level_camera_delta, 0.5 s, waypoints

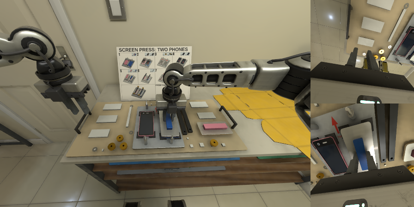R 59 358 304, 0 100 0, 100 0 3, 24. L -264 261 258, 0 100 0, 100 0 4, 28. Base. Camera 1230, 0 66 75, 100 0 0

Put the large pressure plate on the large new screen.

R499501500500500500515 L500500500500500500500 B500500500
